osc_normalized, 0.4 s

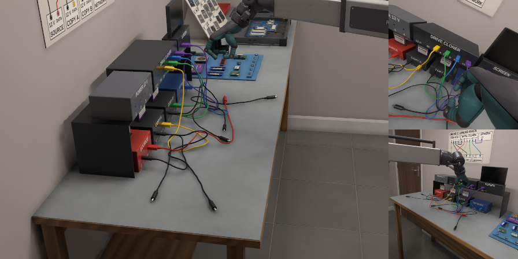R 792 -171 184, -7 25 -97, 99 15 -4, 4, tips 18 31 103, 18 65 105, 6 36 87, -9 32 79, -18 32 70. Base. Camera 180 1363 777, 38 -80 -46, -91 -41 -4

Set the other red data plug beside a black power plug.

[0.031, -0.415, -0.259, -0.056, -0.022, 0.349, 0.91, 0.000, 0.000, 0.000, 0.000, 0.000, 0.000, 0.000, 0.000, 0.000, 0.000, 0.000, 0.000, 0.000, 0.000, 0.000, 0.000, 0.000, 0.000]
